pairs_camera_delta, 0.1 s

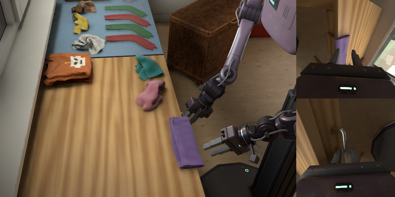R 170 106 1467, -52 69 50, 85 32 43, 26. L 217 179 1150, -78 40 48, -62 -53 -57, 38. Base. Camera 1717, 3 -76 -65

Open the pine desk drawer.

R: position x=-3 y=+4 z=+2 | base forward=+0 left=+0 turn_left=+0.0
